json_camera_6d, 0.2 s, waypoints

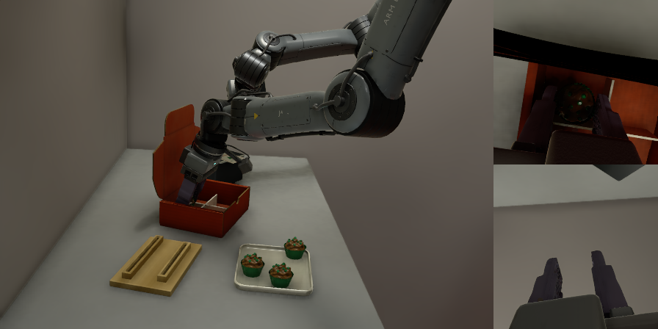R -14 -154 1408, -13 35 93, -99 5 -15, 34. L -132 77 1128, -39 84 38, 31 -27 91, 41. Base. Camera 475, 6 -95 -30
{"right": {"position": [-0.014, -0.154, 1.408], "rotation": [0.101, 0.935, -0.341, -0.987, 0.050, -0.153], "gripper": 0.034}, "left": {"position": [-0.132, 0.077, 1.128], "rotation": [-0.869, -0.469, 0.155, 0.308, -0.269, 0.913], "gripper": 0.041}, "base": [0.000, 0.000, 0.000]}

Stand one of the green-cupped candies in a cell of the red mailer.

{"right": {"position": [-0.014, -0.154, 1.408], "rotation": [0.101, 0.935, -0.341, -0.987, 0.050, -0.154], "gripper": 0.034}, "left": {"position": [-0.132, 0.094, 1.134], "rotation": [-0.870, -0.468, 0.157, 0.310, -0.270, 0.912], "gripper": 0.038}, "base": [0.000, 0.000, 0.000]}
